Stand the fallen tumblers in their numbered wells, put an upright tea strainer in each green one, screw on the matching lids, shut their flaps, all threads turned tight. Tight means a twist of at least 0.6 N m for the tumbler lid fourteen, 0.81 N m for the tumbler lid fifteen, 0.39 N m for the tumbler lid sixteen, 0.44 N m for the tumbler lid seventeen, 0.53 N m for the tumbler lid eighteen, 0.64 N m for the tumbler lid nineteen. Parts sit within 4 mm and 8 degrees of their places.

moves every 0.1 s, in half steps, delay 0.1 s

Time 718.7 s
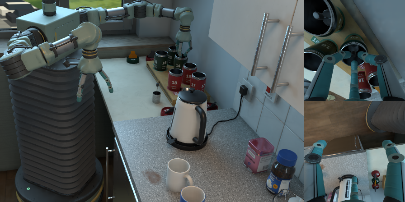C531 R450677561500600500540500592142t500418647i571541647m429541647e390640532 L558708740500600500599500513017t500517647i515492647m486492647e490650762

L493508495t500496498i494503497m505503497
L494508497t500487494i484509491m515509491
L496510500t500496499i495503498m505503498
L500508504t500491496i489506494m512507494
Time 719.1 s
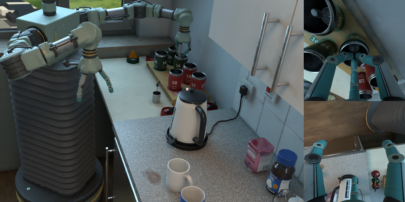C531 R450677561500600500540500592142t500418647i571541647m429541647e390640532 L558710739500600500599500513000t500508644i506497643m494497643e490651762

L501508508500494500500t500497499i496502498m505502498
L501508508500462500500t500501500i501499501m501500500
L501508506500424500500t500503502i504497503m497497502
L499508506500396500500t500502501m498498501
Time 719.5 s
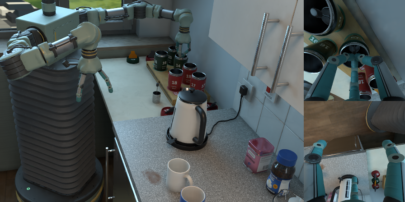C531 R450677561500600500540500592142t500418647i571541647m429541647e390640532 L558710740501600500597500525000t500510645i506497643m493497645e490652762

L498506504500394502500t500497499i499500500m505502498
L498502504500426502500t500500501i505497504m499499501
L498496502500462500500t500506501i511494505m495497501
L498492502t500510501i517490505m490494501
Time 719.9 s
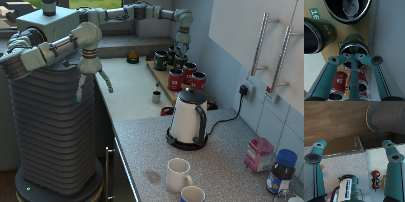C531 R450678561500600500539500592142t500418647i571541647m429541647e390640532 L558710740500600500570500572002t500511646i505497643m491495646e491653762

L496488502i518490505m492495500
L496488502i517491504m495497500
L496488500i512493503
Li507496501
